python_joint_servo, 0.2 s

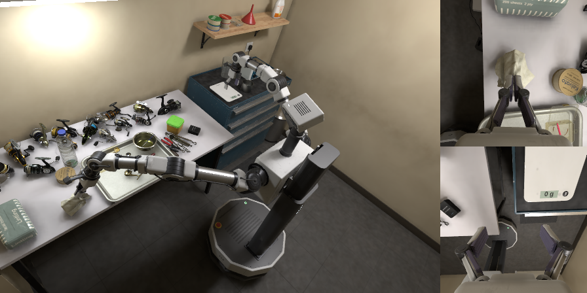R joints 134 0 47 0 -87 0, 680 -247 1000, 0 0 -100, 0 -100 0, 96. L joints 121 51 29 -39 -58 -129, 543 864 852, 14 45 -88, 99 -5 13, 2. Torso joints 458. Camera -225 1028 1940, 40 -60 -70, -69 -70 21
right.servo_j([2.335, 0.002, 0.821, -0.002, -1.512, 0.000])
right.gripper.move(0.096)
left.servo_j([2.105, 0.891, 0.508, -0.686, -1.009, -2.248])
left.gripper.move(0.002)
torso.move(0.458)

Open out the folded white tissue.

left.servo_j([2.162, 0.901, 0.644, -0.801, -0.978, -2.140])
left.gripper.move(0.000)
